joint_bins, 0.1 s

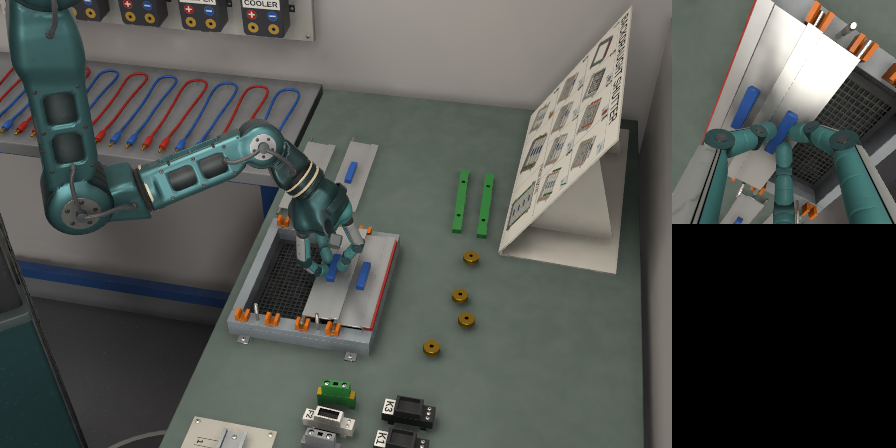R joints 6 -13 113 -26 -62 -142, 378 -81 62, 9 -5 -99, -77 63 -10, 14, tips 0 -18 152, 13 7 150, -12 7 151. Torso joints 829. Base. Camera -22 -1006 1022, 31 69 -66, 90 -44 -4

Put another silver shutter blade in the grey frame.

128 128 127 128 128 128 1 128 128 128 128 128 128 128 128 128 128 128 128 128
